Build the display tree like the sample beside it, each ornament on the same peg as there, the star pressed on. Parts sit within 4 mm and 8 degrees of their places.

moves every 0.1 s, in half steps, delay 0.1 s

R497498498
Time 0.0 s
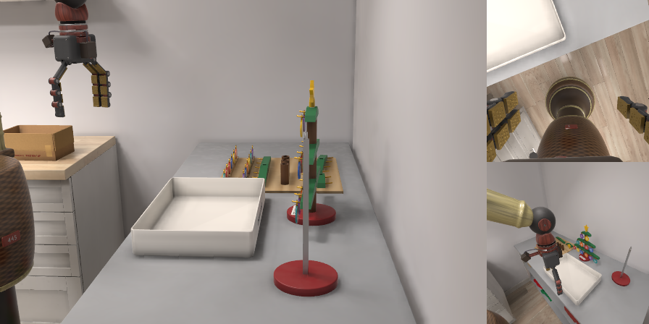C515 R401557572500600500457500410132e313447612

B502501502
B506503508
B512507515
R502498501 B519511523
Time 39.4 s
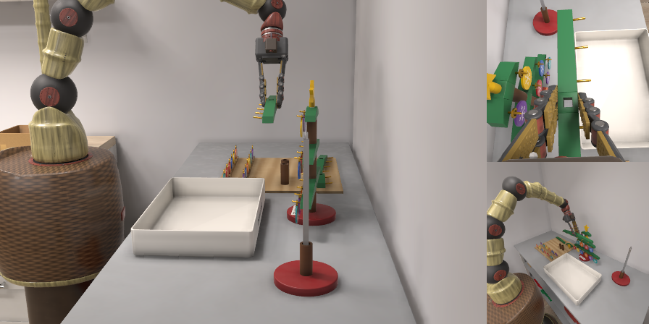C515 R516561626495587451401500511027e421466651

R501460395
R499464393
R498468391
R498472391
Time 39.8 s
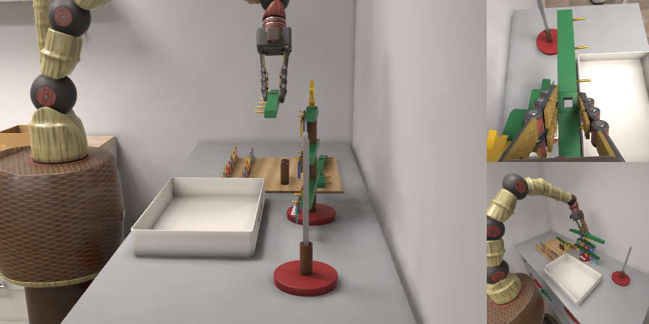C515 R517553604495587451401500511027e419464642

R500474392
R501478390
R499484389
R498490391
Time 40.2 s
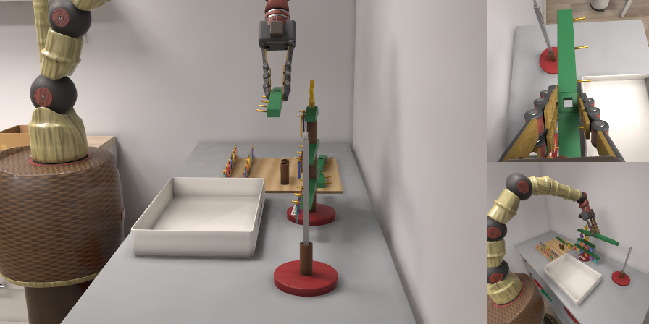C515 R518549580495587451401500511027e419464634

R498492391
R498494391
R498498391
R499504393
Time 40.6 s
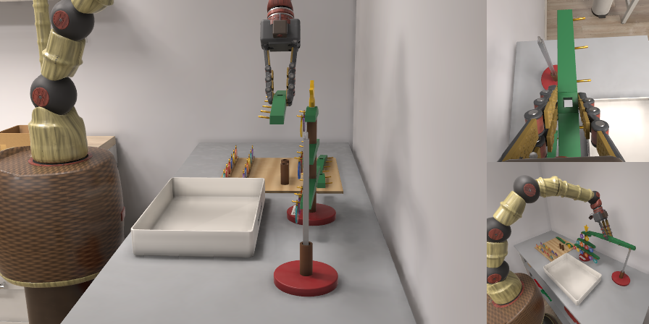C515 R518549557495587451401500511027e422467624

R501506395
R499506403
R500504413
R498504431
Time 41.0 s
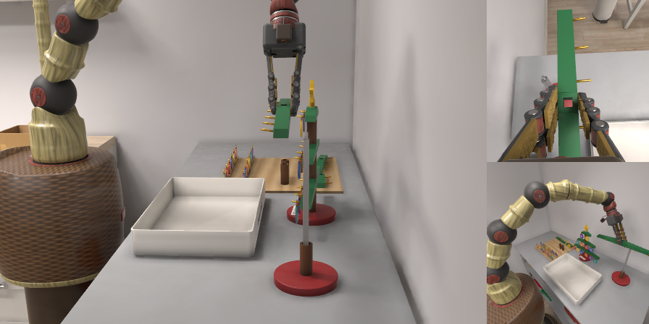C515 R518551534495587451401500511027e426473613

R498502446
R497498464
R499496480
R498496492
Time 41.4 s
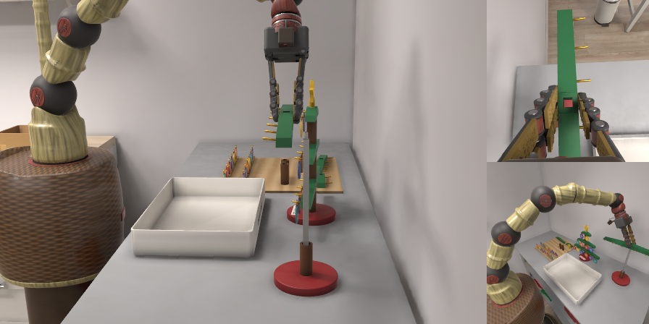C515 R519552523495587451401501511027e429477607

hold
hold
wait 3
R496494507e509502497
Re509502497
